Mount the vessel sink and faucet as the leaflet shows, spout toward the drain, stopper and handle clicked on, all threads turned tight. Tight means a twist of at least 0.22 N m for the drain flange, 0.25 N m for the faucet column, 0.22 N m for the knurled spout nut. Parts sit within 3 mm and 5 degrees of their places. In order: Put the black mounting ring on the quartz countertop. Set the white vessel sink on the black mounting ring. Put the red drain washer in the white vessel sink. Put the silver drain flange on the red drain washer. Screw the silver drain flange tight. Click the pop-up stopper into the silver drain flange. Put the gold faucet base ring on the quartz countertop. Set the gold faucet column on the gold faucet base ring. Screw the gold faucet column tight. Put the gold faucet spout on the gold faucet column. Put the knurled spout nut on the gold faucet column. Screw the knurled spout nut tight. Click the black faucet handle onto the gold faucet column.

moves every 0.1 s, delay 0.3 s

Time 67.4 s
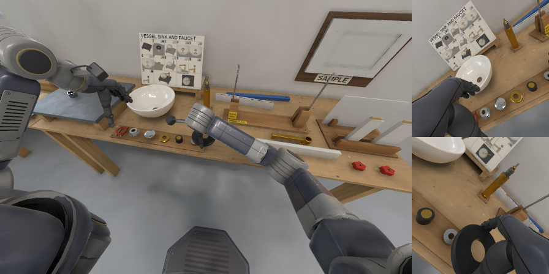C549 R498617353505600501509498600096t515488623i521607624m504608625r484632609l467611597e563595302 L428574345500600500487500401096t515512623i521394624m504394625r487393622l472396602e381571275

hold
hold
hold
R501496499e500496500 L501496498e500497500
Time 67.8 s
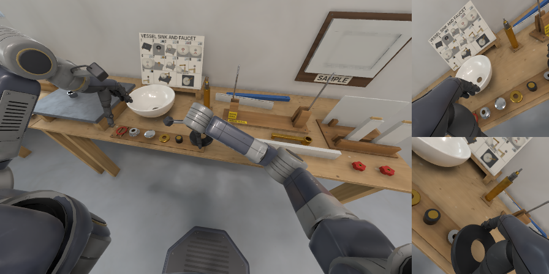C549 R496616352504600501504499600096t515488623i521607624m504608625r484632609l467611597e562595302 L428574345500600500487500401096t515512623i521394624m504394625r487393622l472396602e381571275

R501492499e500491500 L501492498e500493500
R501486499e500486500 L501487499e500488500
R501482499e500482500 L501482499e500483501
R501477499e499478501 L501477499e500479501
R501473499e499476502 L501473499e500476502
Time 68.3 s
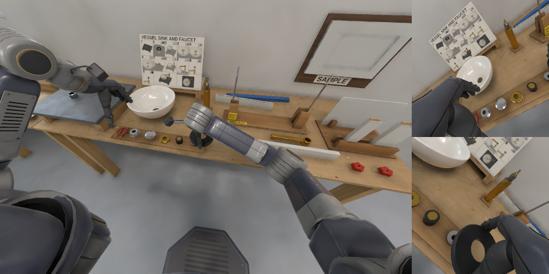C549 R496616352504600501504499600096t515488623i521607624m504608625r484632609l467611597e562596302 L428574345500600500487500401096t515512623i521394624m504394625r487393622l472396602e381572275

R501474499e499477502 L501474498e500477502
R501478499e499480501 L501478498e500480501
R501481499e499482500 L501481499e500482501
R501482499e499482500 L501482499e501483501
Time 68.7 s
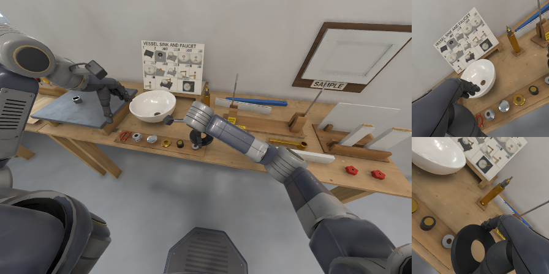C549 R496614352504600501505499600096t515488623i521607624m504608625r484632609l467611597e562594303 L428573345500600500487500401096t515512623i521394624m504394625r487393622l472396602e381570276

R501481498e499481500 L501481499e501482501
R501481498e499480500 L501480498e500482500
R501479499e499479500 L501479498e500481500
R501478499e499479500 L501479498e500480500
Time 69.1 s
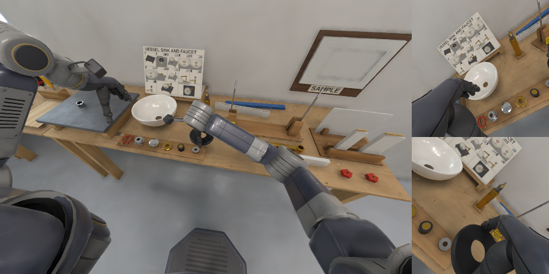C549 R496614352504600501504499600096t515488623i521607624m504608625r484632609l467611597e562595303 L428572345500600500487500401096t515512623i521394624m504394625r487393622l472396602e381570276

R500478499e499478501 L501478499e500479501
R500480499e499480500 L501480499e500481501
R501480499e499480500 L501480499e500481501
R501479498e500480500 L501480498e500481500
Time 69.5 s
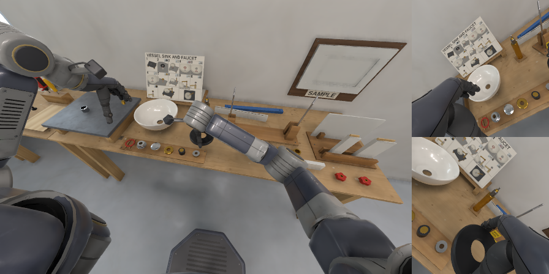C549 R496614352504600501504499600096t515488623i521607624m504608625r484632609l467611597e562595303 L428573345500600500487500401096t515512623i521394624m504394625r487393622l472396602e381571276

R501478498e500479501 L501478498e500480501
R501479499e499480500 L501479498e500481501
R501479499e499480500 L501479499e500480501
R501480499e499480500 L501480499e500480501
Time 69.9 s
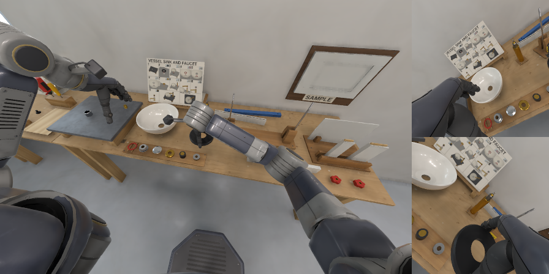C549 R496614352504600501504499600096t515488623i521607624m504608625r484632609l467611597e562595302 L428573345500600500487500401096t515512623i521394624m504394625r487393622l472396602e381571276

R501480499e500480500 L501480499e500481501
R501482498e500481500 L501482498e500482500
R501486498e500483499 L501486498e500486499
R501491499e500489499 L501492498e500491499
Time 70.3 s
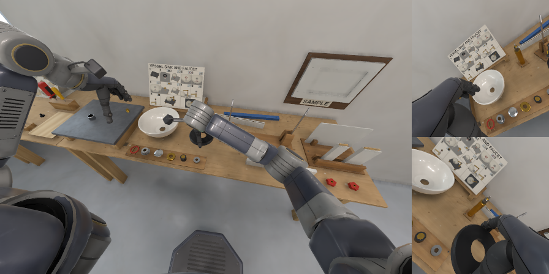C549 R496614352504600501504499600096t515488623i521607624m504608625r484632609l467611597e562595303 L428572345500600500487500401096t515512623i521394624m504394625r487393622l472396602e381571276

hold
L501498499
hold
hold
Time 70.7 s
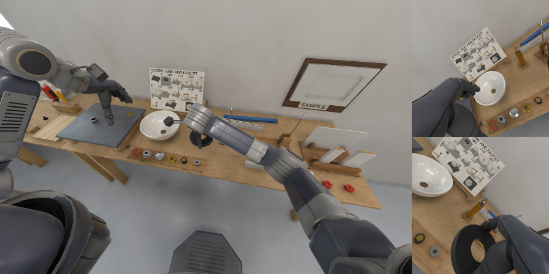C549 R496616352504600501504499600096t515488623i521607624m504608625r484632609l467611597e562595302 L428574345500600500487500401096t515512623i521394624m504394625r487393622l472396602e381571275

R501498498
hold
B502503500
B504509499
L500500500 B507514499
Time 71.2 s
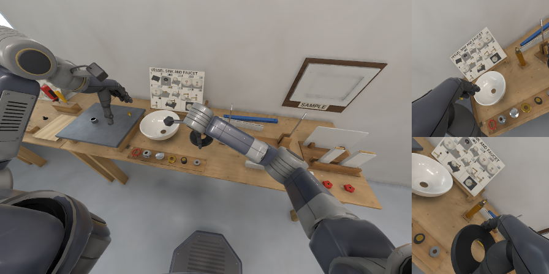C549 R496616352504600501504499600096t515488623i521607624m504608625r484632609l467611597e562595302 L428574345500600500487500401096t515512623i521394624m504394625r487393622l472396602e381571275

B510519499
B512524499
B515529498
B517534498
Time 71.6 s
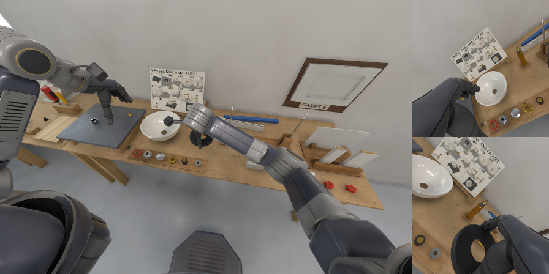C549 R495616352504600501504498600096t515488623i521607624m504608625r484632609l467611597e561595303 L428574345500600500487500401096t515512623i521394624m504394625r487393622l472396602e380571276

B519538498
B521542497
B523546497
B525549497
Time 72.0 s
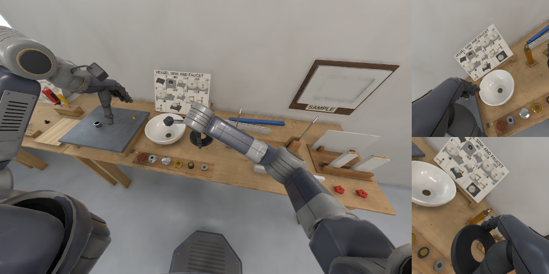C549 R495616352504600501504499600096t515488623i521607624m504608625r484632609l467611597e561595303 L428574345500600500487500401096t515512623i521394624m504394625r487393622l472396602e381571275

B527552497
B528555496
B529558496
B530560496
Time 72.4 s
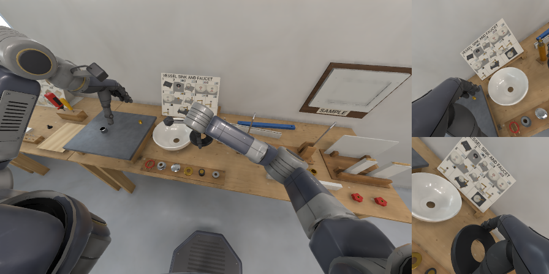C549 R495616352504600501504499600096t515488623i521607624m504608625r484632609l467611597e562595302 L428574345500600500487500401096t515512623i521394624m504394625r487393622l472396602e381571275

B531561497
B532562496
B532563496
B532564496
